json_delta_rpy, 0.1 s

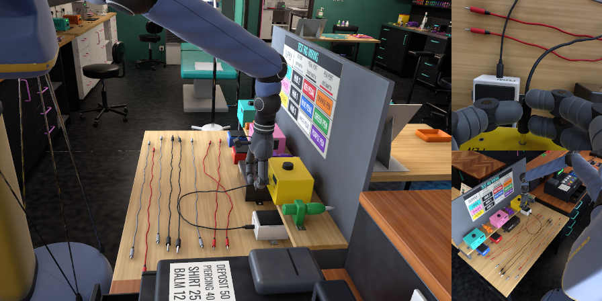R 733 -608 939, -3 1 -100, 19 98 0, 4, tips 0 -16 159, 15 8 161, -15 13 160. Base. Camera 304 -1469 1501, 32 85 -43, 94 -33 5

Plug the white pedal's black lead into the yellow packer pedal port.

{"arm": {"position": {"x": 2.6, "y": -0.7, "z": -0.3}, "grip": 0.00, "middle": {"middle_x": 0.0, "middle_y": -1.2, "middle_z": -0.8}}}
